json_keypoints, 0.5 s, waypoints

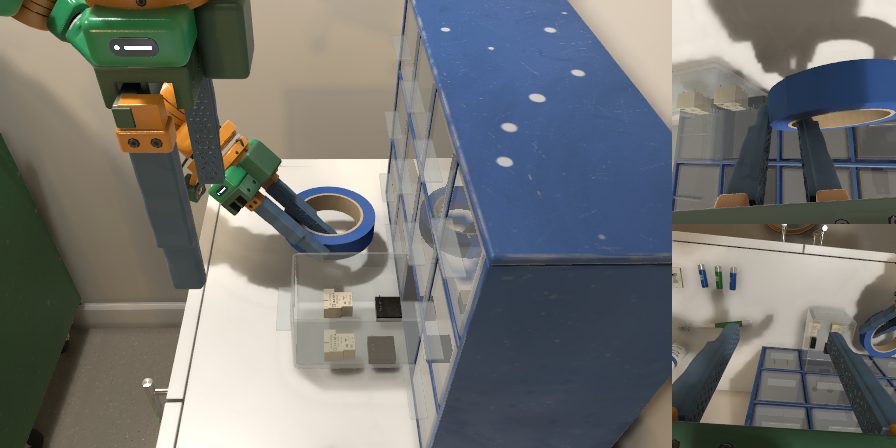R 362 -5 294, 0 0 -100, 0 100 0, 80. L 438 197 57, 73 -29 -62, 32 95 -7, 21. Camera 436 -254 526, 3 72 -70, 100 -3 2
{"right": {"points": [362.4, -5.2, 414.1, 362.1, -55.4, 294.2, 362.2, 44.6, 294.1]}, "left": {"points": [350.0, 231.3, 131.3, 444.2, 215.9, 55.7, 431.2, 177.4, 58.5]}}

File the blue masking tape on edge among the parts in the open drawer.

{"right": {"points": [361.8, -5.4, 414.2, 361.7, -55.4, 294.2, 361.8, 44.6, 294.1]}, "left": {"points": [349.5, 209.4, 233.4, 437.2, 169.5, 161.1, 432.9, 151.3, 168.8]}}
